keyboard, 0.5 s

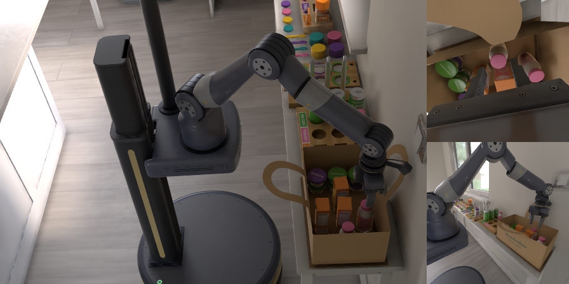R 293 1319 1027, -1 100 0, -1 0 -100, 46. Base. Camera 1468, -8 72 69, 99 11 0

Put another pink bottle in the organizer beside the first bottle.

> a1 f38
